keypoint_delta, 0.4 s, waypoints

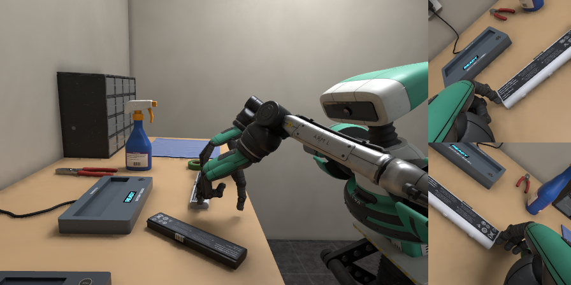R 31 251 750, -2 100 -8, -99 -3 -10, 74, tips 15 2 125, 26 91 126, 4 92 125, -12 92 122, -27 94 108. L 24 250 514, 2 100 8, 99 -1 -17, 50, tips 15 -2 124, 19 -91 126, 6 -44 75, -10 -40 66, -21 -39 59. Camera 278, 1 22 98, 100 -5 0

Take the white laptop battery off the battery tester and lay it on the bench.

R501475510504501504496500496t500500500i506504499m500500500r500500500l500500500 L499479487485500503514499501t500490488i496512484m499500500r500500500l500500500
